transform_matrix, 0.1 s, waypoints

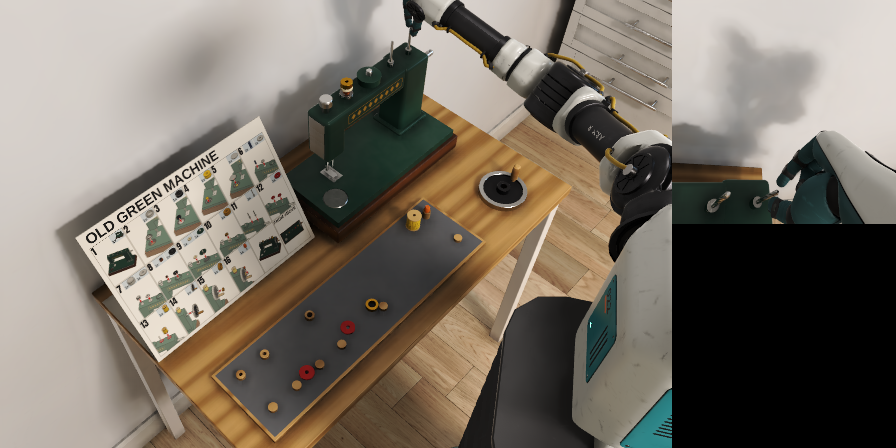R 410 -781 322, 4 -4 -100, 49 -87 5, 3, tips 15 33 125, 15 61 126, 7 42 71, -10 41 62, -22 40 56. Base. Camera 271 431 1222, 15 -59 -80, -97 -24 0
matrix: 0.869 0.493 0.039 0.410 0.494 -0.869 -0.038 -0.781 0.015 0.052 -0.999 0.322; gripper: 0.003; thumb: 0.015 0.033 0.125; index: 0.015 0.061 0.126; middle: 0.007 0.042 0.071; ring: -0.010 0.041 0.062; little: -0.022 0.040 0.056
base: 0.000 0.000 0.000

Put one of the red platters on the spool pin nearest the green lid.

matrix: 0.869 0.493 0.038 0.410 0.494 -0.869 -0.037 -0.782 0.015 0.050 -0.999 0.345; index: 0.015 0.060 0.126; middle: 0.006 0.043 0.073; ring: -0.010 0.041 0.065; little: -0.022 0.040 0.057
base: 0.000 -0.001 0.000
